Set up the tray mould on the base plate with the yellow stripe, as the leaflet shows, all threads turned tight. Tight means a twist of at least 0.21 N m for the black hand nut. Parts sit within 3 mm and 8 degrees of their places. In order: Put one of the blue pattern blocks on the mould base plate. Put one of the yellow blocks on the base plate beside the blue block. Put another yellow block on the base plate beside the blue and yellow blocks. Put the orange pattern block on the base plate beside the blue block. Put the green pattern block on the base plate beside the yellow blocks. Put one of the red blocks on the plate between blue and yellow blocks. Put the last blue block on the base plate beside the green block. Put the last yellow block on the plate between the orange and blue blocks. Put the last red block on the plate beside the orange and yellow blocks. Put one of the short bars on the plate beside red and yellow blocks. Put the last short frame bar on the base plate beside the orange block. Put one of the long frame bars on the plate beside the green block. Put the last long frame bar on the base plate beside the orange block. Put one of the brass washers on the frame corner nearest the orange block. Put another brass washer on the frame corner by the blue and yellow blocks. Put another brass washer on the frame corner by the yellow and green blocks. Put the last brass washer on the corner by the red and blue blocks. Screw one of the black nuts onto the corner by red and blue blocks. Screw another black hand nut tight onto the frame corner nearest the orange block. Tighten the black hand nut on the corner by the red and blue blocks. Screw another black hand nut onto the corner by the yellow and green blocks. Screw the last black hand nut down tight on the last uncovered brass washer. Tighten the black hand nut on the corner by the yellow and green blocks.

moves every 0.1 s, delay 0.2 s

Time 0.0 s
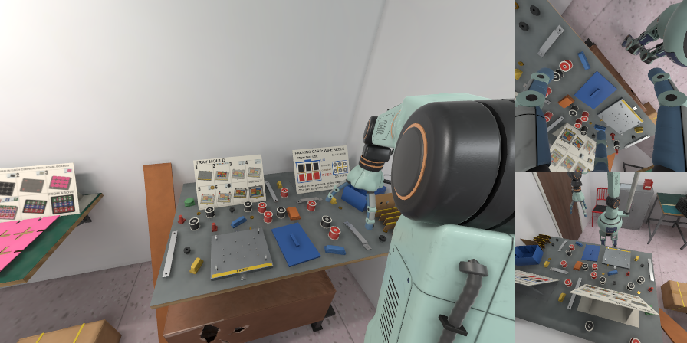C531 R579596355500600501413500450142t500418647i571541647m429541647e542517277 E469531

hold
E503510
E509534
E517562
E521579
E520573
E513548
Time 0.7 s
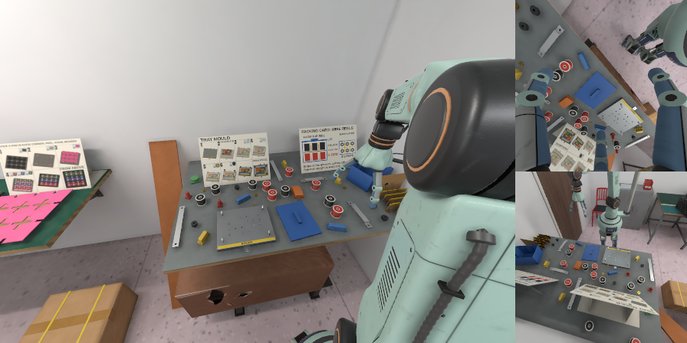C540 R584592353500600501411500454142t500418647i571541647m429541647e544513277 E472540

hold
hold
hold
hold
hold
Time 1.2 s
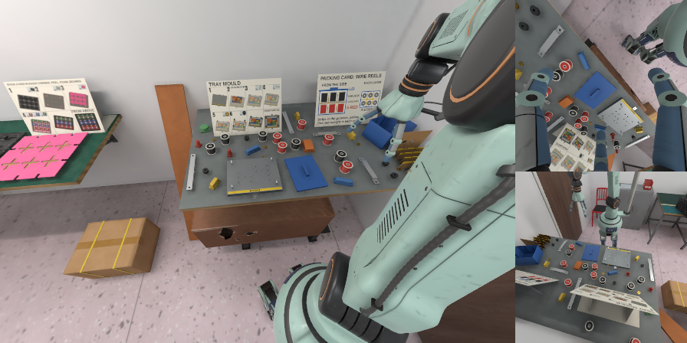C553 R591588350500600501409500459142t500418647i571541647m429541647e547508277 E475552

hold
R501505501500508500500t500507500i494497500m506497500
R502512503500517500500t500512500i490494500m510494500
R504525507500527500500t500511500i490494500m510494500
R506536511500536500500t500508499i491495499m509495499
R508547513500542500500t500506500i491495500m509495500
R509554515500544500500t500505500i490495500m510495500
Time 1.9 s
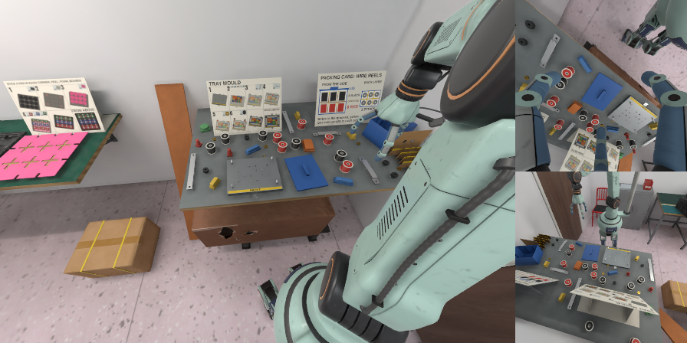C553 R592593352500600501402500482125t500429647i561535647m439535647e549509279 E475552

R510557516500544500500t500506500i490494500m510494500
R510558516500544499500t500507500i490494500m510494500
R510558516501544499500t500508500i490494500m510494500
R510557515501543499500t500508500i490494500m510494500
R510557515501545500500t500508500i490494500m510494500
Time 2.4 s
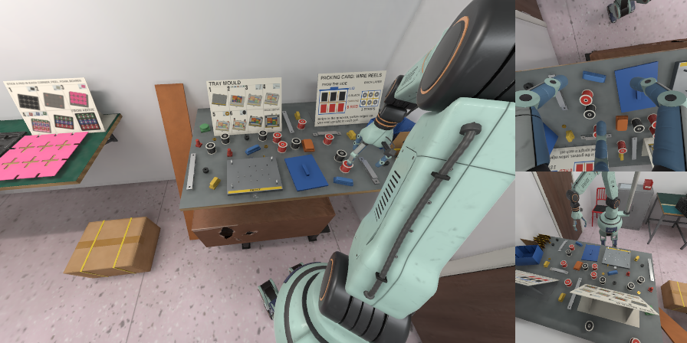C553 R597623360500600499420500560096t500439647i546527647m454527647e558517296 E475552

R509554516501545500500t500509500i490494500m510494500
R508549514500544499500t500508500i491495500m509495500
R507539511500539499500t500512500i495497500m505497500
R505526507501531499500t500512500i497498500m503498500
R503514503501521500500t500505500
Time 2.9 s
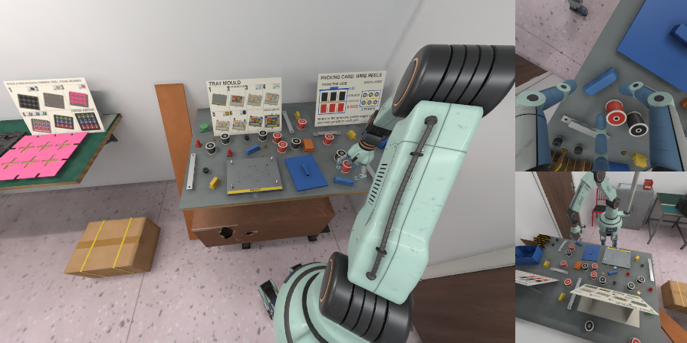C553 R602653368500600499490501600064t500453647i532518647m468518647e567532313 E475552

R501505501501510500500t500507498i488493496m512493496
Rt500504500i499500500m501500500
Rt500508498i492496497m508496497
Rt500501501i505503502m495503502
R500500500500500500500i505503501
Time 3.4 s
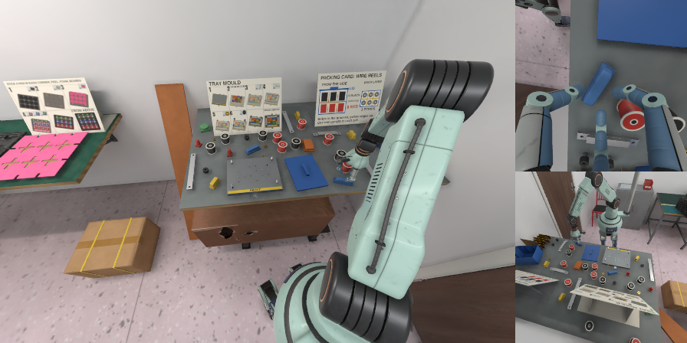C553 R604660370500600500524500597043t500466646i523513645m477513645e570537318 E475552

hold
Rm497501500
hold
R500501500
R500508499
R500515498
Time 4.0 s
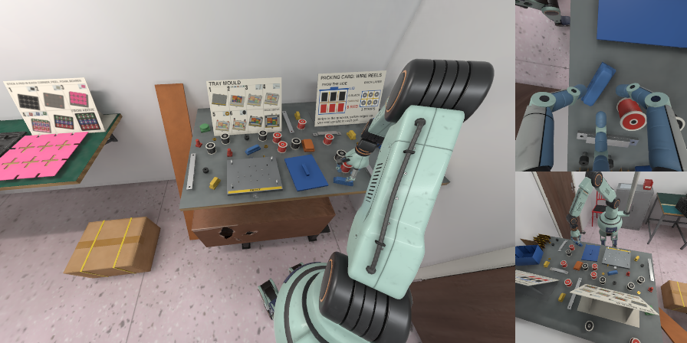C553 R604660370500600500524500597050t500467647i529517646m472516647e570537318 E475552

R500517498
R500515499
R500508500
hold
hold
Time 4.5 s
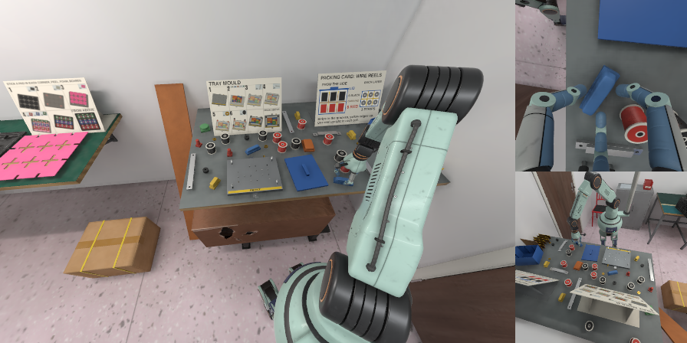C553 R604667369500600500524500597050t500467647i529517646m471516647e571540320 E475552

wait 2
Rt500512500i490494500m510494500
hold
Rt500511500i490494500m510494500
Rt500503498i496498498m504498498
Rt500506496i494496496m506496496
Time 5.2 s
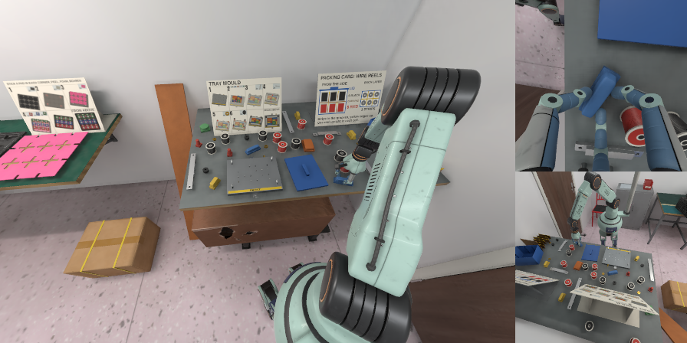C553 R604668369500600500524500597032t500477647i521512647m479512647e572541320 E475552

Rt500510495i491494494m510494494
Ri493494496m508494496
Ri495494498
Ri494494498m505494498
hold
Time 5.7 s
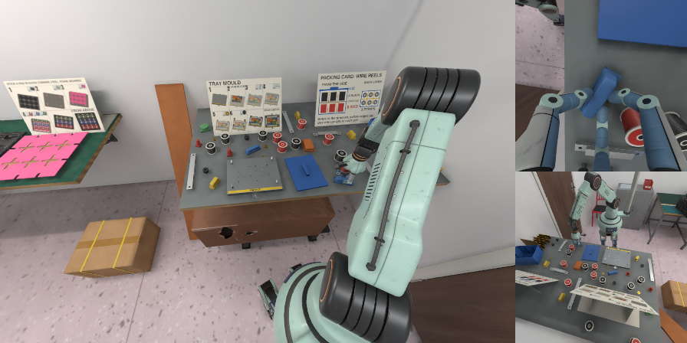C553 R604668369500600500524500597023t500478646i515511644m486511644e572541320 E475552

hold
R500491500
R498481500
R488476502500498499500
R475475505500497499500t500510496i497494497
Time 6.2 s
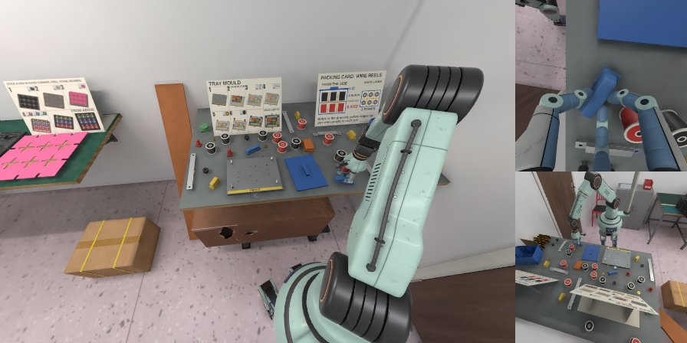C553 R604665369500600500524500597021t500478646i513510644m487510644e571540320 E475552

R461480509500496500500
R452486510499495501500
R448491511499494500500
R445494512500495500500
R445496512500496501500
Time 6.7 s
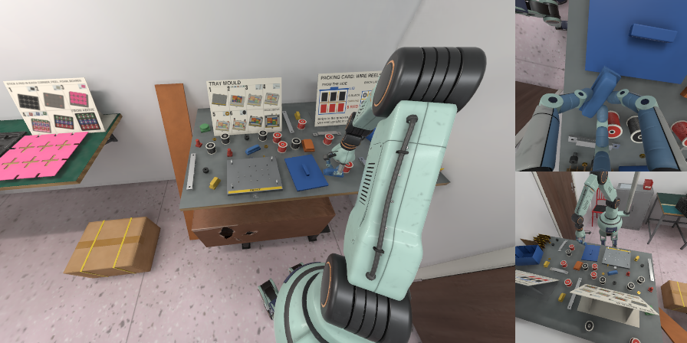C553 R585654373501600500517500599021t500478646i513510644m487510644e561532316 E475552

R447497511500495501500
R446498512500495501500i498493498m503494497
R446499512500496501500
R446500512500496500500
R446501511500495500500i496495497m504495497
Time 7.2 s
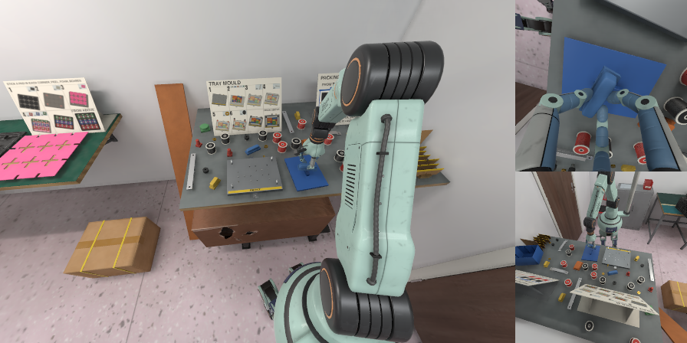C553 R558653380501600500509500600021t500478646i513510644m487510644e547531317 E475552

R446502511500495501500
R445503512500495501500
R447505512500495501500
R448506511500495501500
R452507510501496501500
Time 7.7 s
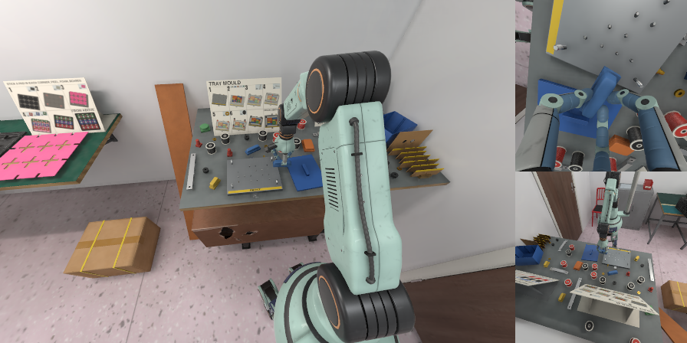C553 R526654387501600499499501600020t500478646i513510644m487510644e533535320 E475552

R459508509501496500500
R471509507500496500500
R482509504500496501500
R492505502
hold
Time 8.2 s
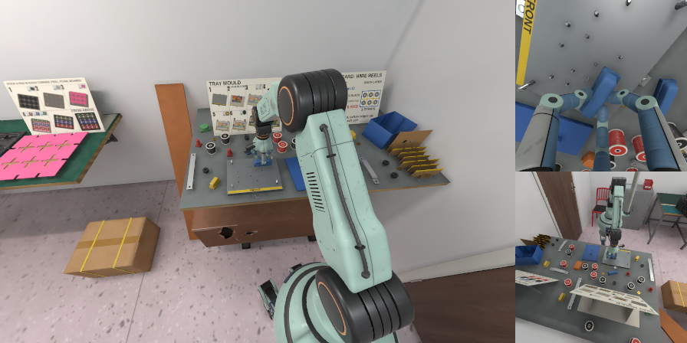C553 R504658392501600499491501600020t500478646i513510643m487510643e522544324 E475552

R499500500
R500500500
hold
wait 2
R501500501
R502501502
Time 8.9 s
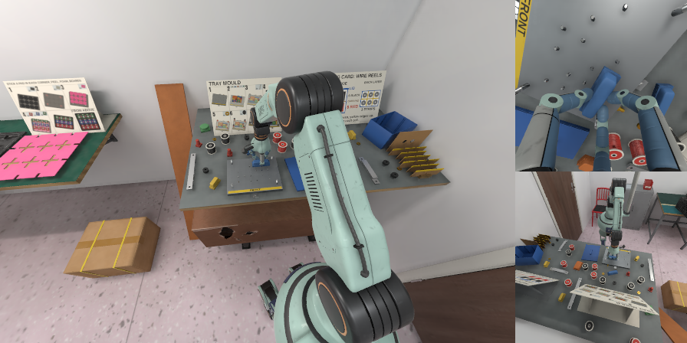C553 R502659392500600500490500599020t500478646i513510643m487510643e521545325 E475552

R502503502
R501504501
R500504500
R500504500
R500504500
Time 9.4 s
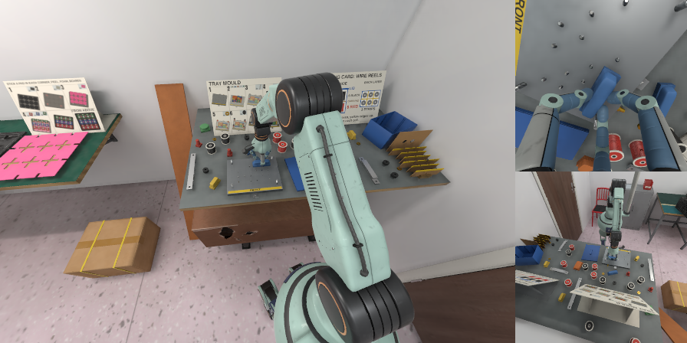C553 R503661393500600500490500599020t500478646i513510643m487510643e521546326 E475552

R500505500
R500504500
hold
hold
Rt500507497i498496498m503496498
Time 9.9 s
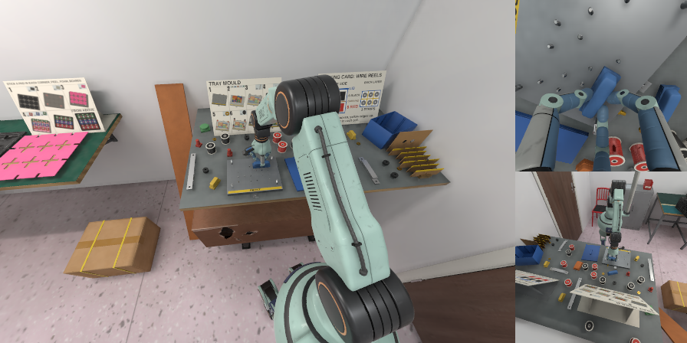C553 R503663393500600500490500599020t500478646i513510643m488510643e521547326 E475552

Rt500502499i499499499m501499499
Rt500499500i501501500m499501500
Rt500497500i503502500m497502500
Rt500495500i505502501m495502501
hold
Ri505502501m495502501
Ri506501502m494502502
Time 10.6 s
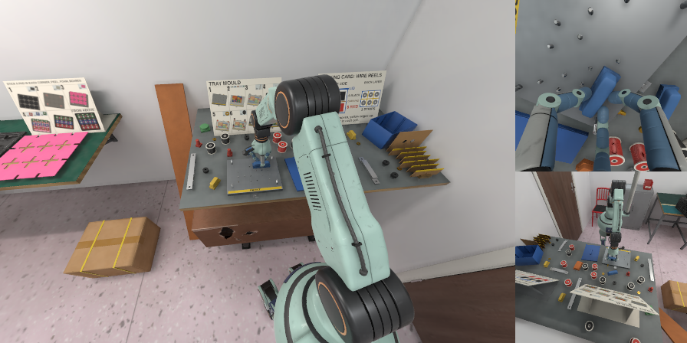C553 R503663393500600500490500599027t500474646i515512644m485512644e521547326 E475552

Rt500499500i506501502m494501502
Ri505501502m495501502
hold
hold
R500491500i501500500m499500500
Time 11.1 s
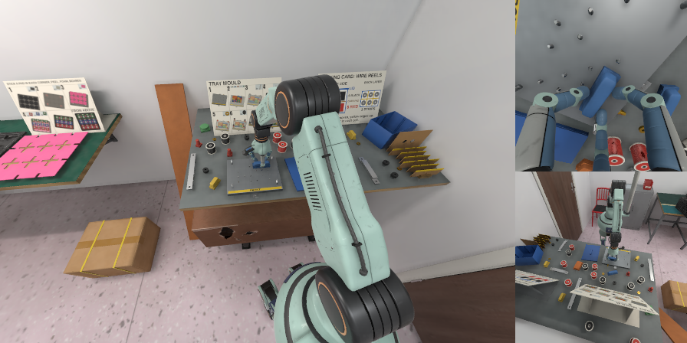C553 R503663393500600500490500599040t500471646i524514646m477514646e521547326 E475552

R500481500m499500500
R500471500
R500467500
R500470501
R500478501499500500500
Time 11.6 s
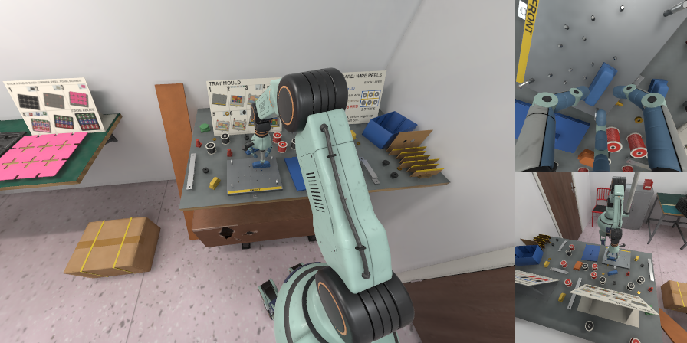C553 R503653393500600500490500599041t500471646i525514647m475515647e522543324 E475552

R500488500
hold
hold
hold
B503499498
B511494490
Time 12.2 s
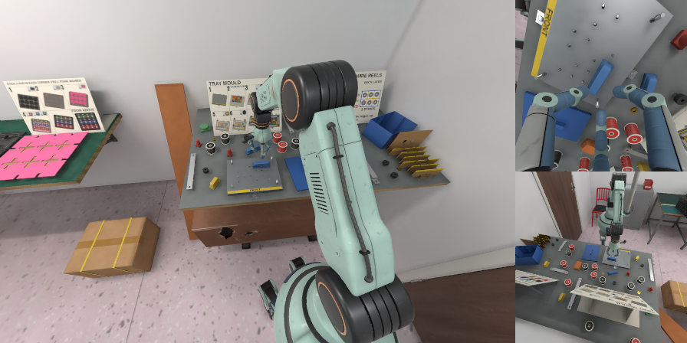C553 R503645393500600499490501599041t500471646i525514647m475515647e523539321 E475552

B522488480
B534481470
B543476463
B550472457
B553470453
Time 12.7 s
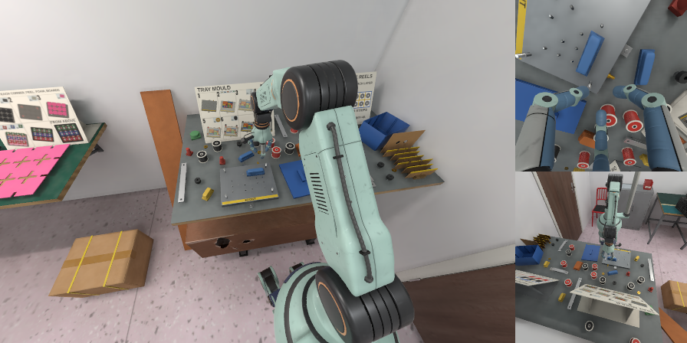C553 R503645393500600500490500599041t500471646i525514647m475515647e522539318 E475552

B553470453
B551471454
B547474458
B541477463
B531483472
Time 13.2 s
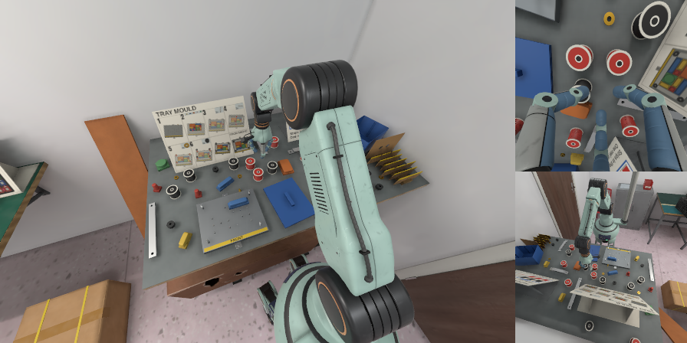C553 R503645393500600499490501599041t500471646i525514647m475515647e522539317 E475552

B519489483
B509495492
hold
hold
hold
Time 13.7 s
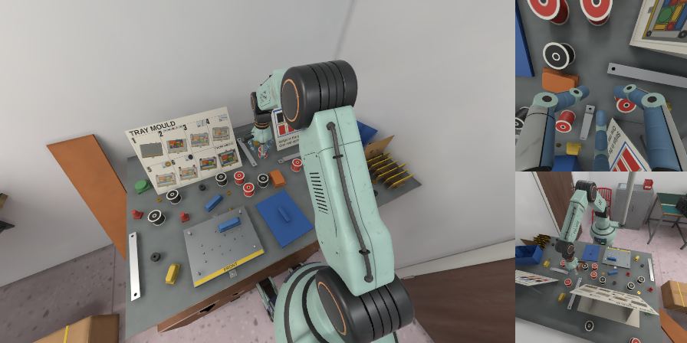C553 R503645393500600499490501599041t500471646i525514647m475515647e523539320 E475552

hold
hold
R499501504501492500500
R497501509503483501500
R495502519505473501500
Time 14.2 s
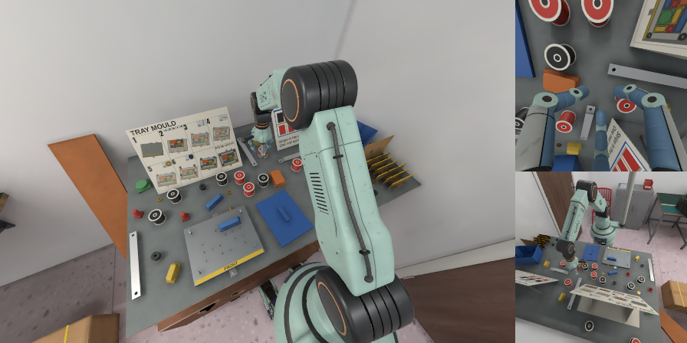C553 R503645393500600499488501599041t500471646i525514647m475515647e523539321 E475552

R493504529507465500500
R490506538509459499500
R489508544509455498500
R488508546510455496500
R488510548511455495500
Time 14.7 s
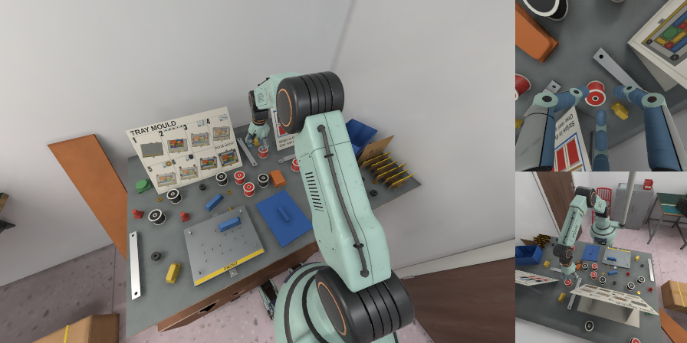C553 R499647408498599510433491573041t500471646i525514647m475515647e522545325 E475552

R488511548511455494500
R488512546511455493500
R490513539511459492500
R492514532511462492500
R495513521509472493500
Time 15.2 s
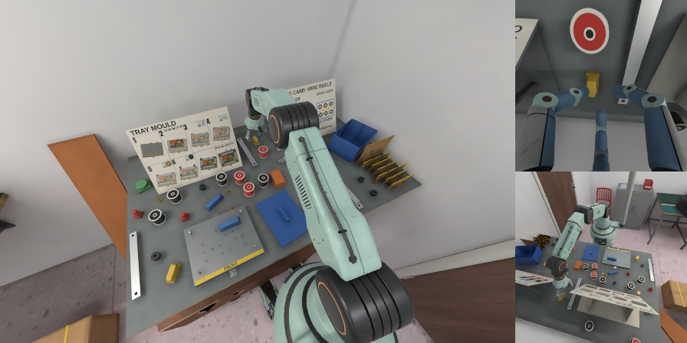C553 R493653433494597525400495496041t500471646i525514647m475515647e519566336 E475552

R497511512506481495500
R498506504503491498500
hold
R500500500501500500500
hold
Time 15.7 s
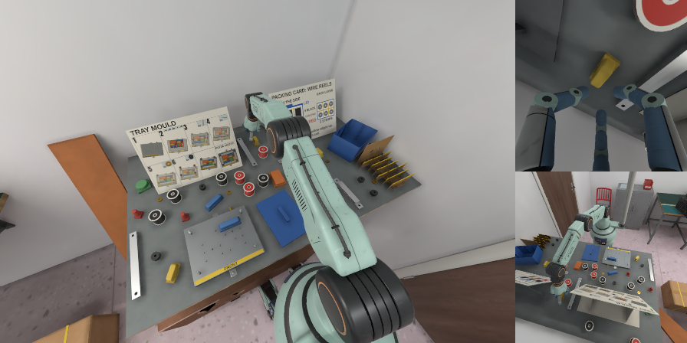C553 R491658441492594533409507459041t500471646i525514647m475515647e519578340 E475552

hold
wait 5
Rt500493501i497498501m503498501
hold
Rt500493500i497498500
Rt500495500i496497500m504498500
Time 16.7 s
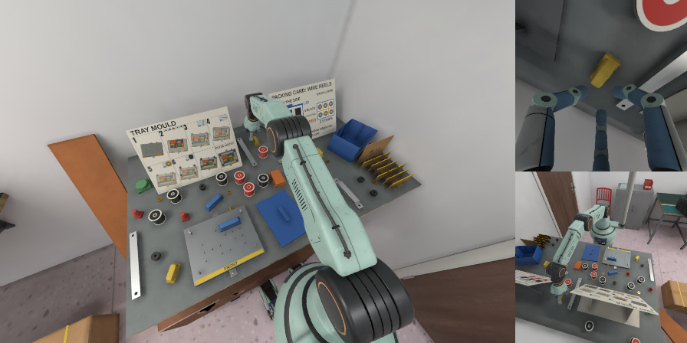C553 R491658442492594533409507459042t500467647i524514647m476514647e519578339 E475552

Ri496498499m504497499
Rt500498500m505497499
hold
hold
hold
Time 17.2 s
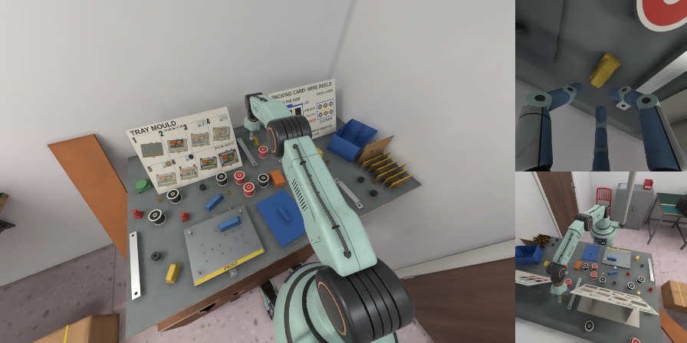C553 R491658442492594533409507459038t500461647i519511647m482510647e519578339 E475552

R503504495500502500500
R506509491500504500500
R505514493500504500500
R503518496
R501517499500501500500
R501513500
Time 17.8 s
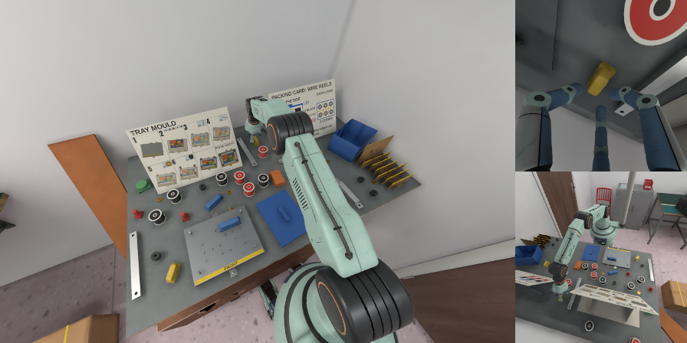C553 R493661439494594534407507463037t500461647i519511646m483510647e519575339 E475552

R500507500
hold
R500500500
hold
hold
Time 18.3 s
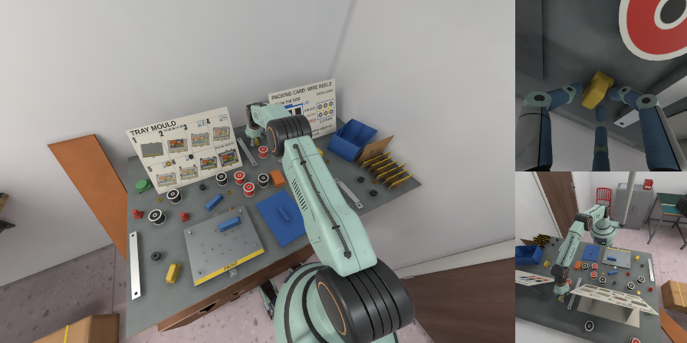C553 R493667439494594534407507464037t500461647i519511646m483510647e519577339 E475552

Rt500504501i497498500m503498500
hold
Rt500505501
Rt500506500i497498500m503498500
Rt500506500
Rt500507499i497498500m503499500
Rt500507499i497498500m503499500
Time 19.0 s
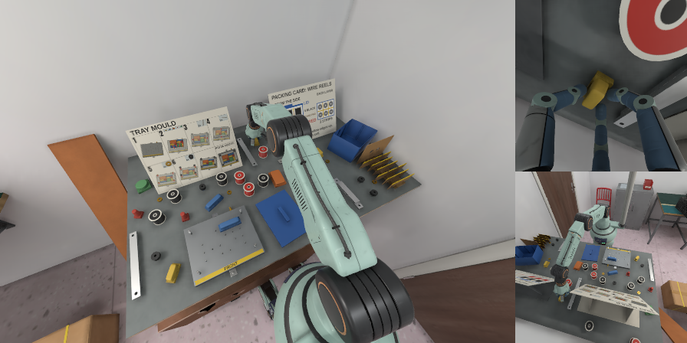C553 R493667439494594534407507464027t500468648i515508647m487507647e519577339 E475552

Rt500507499m503499500
Rt500507499m503498500
Rt500507499i498497500
Rt500508498i498496500m502497500
Rt500509498m501496500
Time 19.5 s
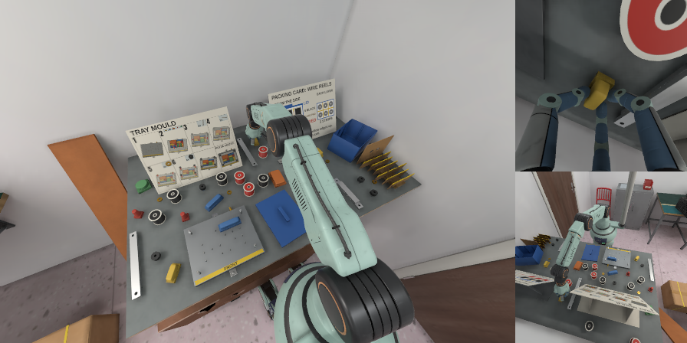C553 R493667439494594534407507464021t500473648i513509648m490507648e518577339 E475552

R500500500t500511496m502494499
R500492500
R500481499500501500500
R500468493498507502500t500505499m504496498
R499460485496515504500t500509498
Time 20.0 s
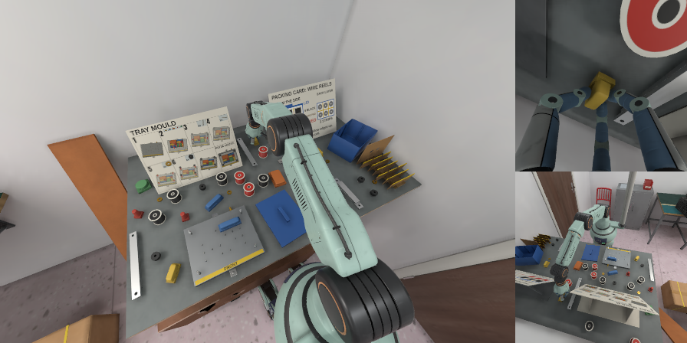C553 R493664439494594534407507464020t500475648i513509649m490508649e519576339 E475552

R499461471492526507500t500510497
R498465457490535508500t500511496m502495498
R498473448490537507500t500512495
R498480444490536506500i499496499
R499487443490535505500
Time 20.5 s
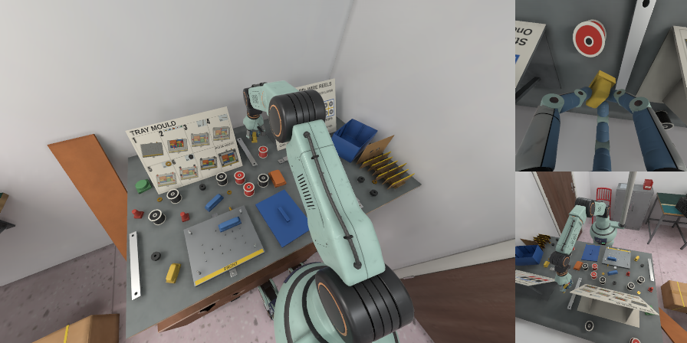C553 R493645424496597525400494507018t500476648i513509649m491509649e519557331 E475552

R499491442490534504500
R498494441491533503500
R498496440491534502500
R498498441491533501500
R498500440492532501500
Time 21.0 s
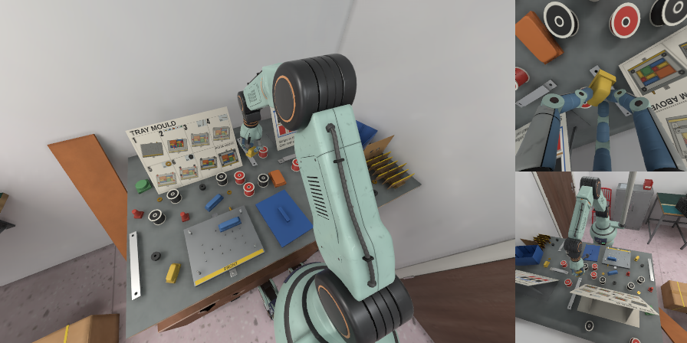C553 R492640392499599511426492566018t500478647i513510649m492509648e519535316 E475552

R498502441492531500500
R499503441492532498500
R499505441492532497500
R498506441493532497500
R498508442493532496500
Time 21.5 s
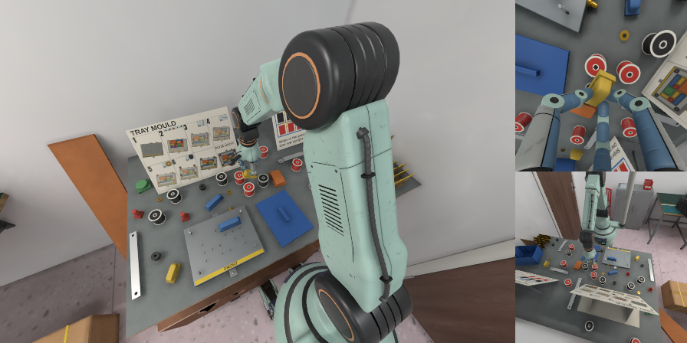C553 R490641359502600498477503597018t500478647i513510649m492509648e520524302 E475552

R499509441493533495500
R499511441493534494500
R498512442493535493500
R498515444493536491500
R499517445493538490500
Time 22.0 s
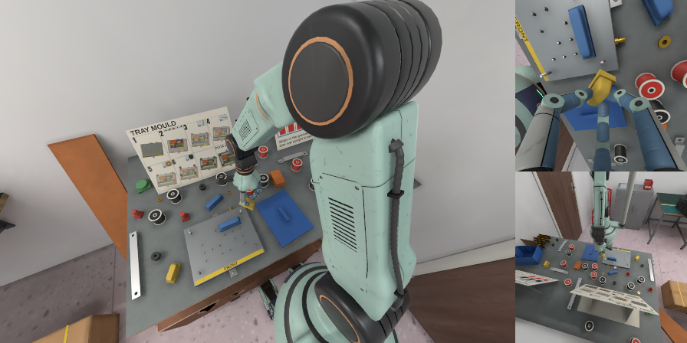C553 R489646327504599484538513591018t500478647i513510649m492509648e520518292 E475552

R498519454493536490500
R499520463494533490500
R499518477496524492500
R500514488497514495500
R500508495498507497500
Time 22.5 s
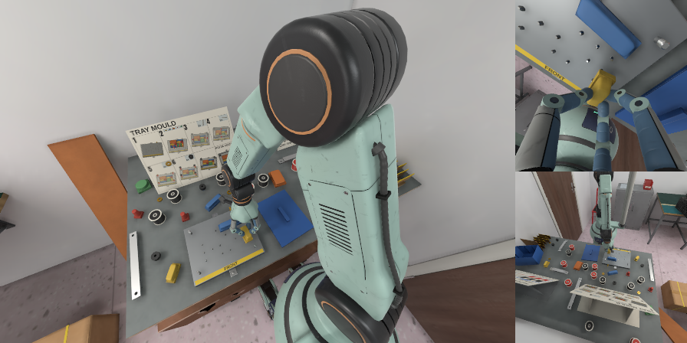C553 R488655302507595470588509547018t500478647i513510649m492509648e514519291 E475552

hold
R500500500
hold
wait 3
R499500500501500499500
R496500501502499497500
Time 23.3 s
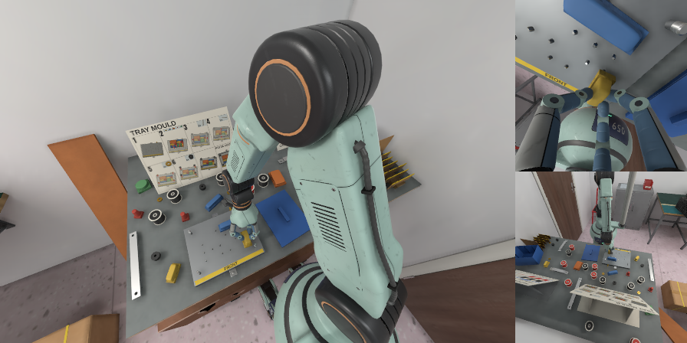C553 R488658300508594467592506539018t500478647i513510649m492509648e511522294 E475552

R494500501503499495500
R494500501503499494500
R496500500503499495500
R497501500
R498503500501500499500
